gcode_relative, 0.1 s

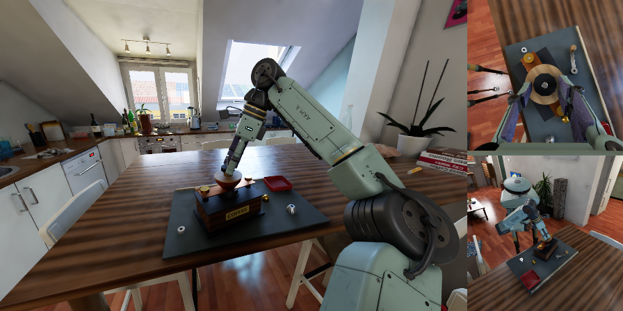R 657 121 179, -7 37 -93, 98 18 -1, 49. Base. Head 13 19. Camera 247 21 352, 92 21 -33, 22 -97 0

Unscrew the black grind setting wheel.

G91 G1 X-2.4 Y0.5 Z-0.5 A0.0 B0.0 C-12.4 S54.4
